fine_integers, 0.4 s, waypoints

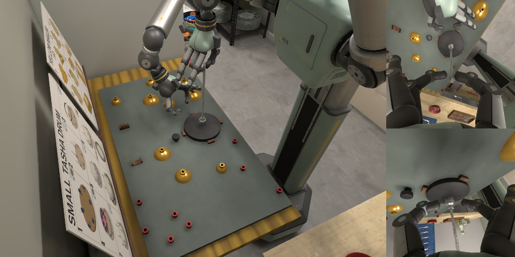R 503 -101 967, -43 36 -83, -76 -64 12, 37, tips 0 -28 129, 23 103 129, 0 27 131, -23 102 129. L 453 -33 1180, 0 0 -100, -89 -46 0, 13, tips 0 16 129, 23 -95 135, 0 -14 131, -23 -95 136. Base. Camera 731 629 1680, -23 -63 -74, -94 34 0
50337,-10060,96651,-25866,12650,8599,3741,0,-2845,12908,2303,10262,12897,0,2666,13065,-2303,10240,12928,45307,-3295,117986,26795,-16344,9,1256,0,1618,12871,2303,-9513,13514,0,-1408,13077,-2303,-9510,13562,0,0,0

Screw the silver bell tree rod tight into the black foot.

50338,-10047,96649,-25867,12650,8601,3761,0,-2833,12843,2303,10234,12841,0,2702,13061,-2303,10266,12974,45215,-3266,117941,31200,-3417,-6,1250,0,1630,12891,2303,-10200,12969,0,-1443,13072,-2303,-10227,12962,10,21,3
